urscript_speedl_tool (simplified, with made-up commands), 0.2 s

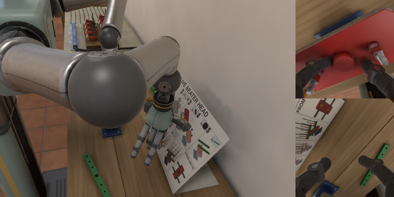R 71 527 489, 0 100 0, -54 0 -84, 41, tips 0 -30 145, 23 99 133, 0 29 146, -23 103 129. L -128 613 769, -3 100 0, -26 -1 -97, 47, tips 0 35 145, 23 -98 133, 0 -29 146, -23 -99 133. Base. Camera 746, 4 59 81, 100 -8 0

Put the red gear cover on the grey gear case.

right: speedl(in_tool([0.000, 0.000, 0.000, 0.00, 0.00, 0.00]), a=5)
right: rq_move(171)
right: set_thumb([0.000, 0.000, 0.000])
right: set_index([0.000, 0.000, 0.000])
right: set_middle([0.000, 0.000, 0.000])
right: set_ring([0.000, 0.000, 0.000])
left: speedl(in_tool([0.001, -0.002, -0.019, 0.00, 0.00, 0.00]), a=5)
left: rq_move(158)
left: set_thumb([0.000, -0.010, -0.004])
left: set_index([0.000, 0.000, 0.000])
left: set_middle([0.000, 0.024, -0.004])
left: set_ring([0.000, -0.003, -0.005])
set_base([0.000, 0.000, 0.00])
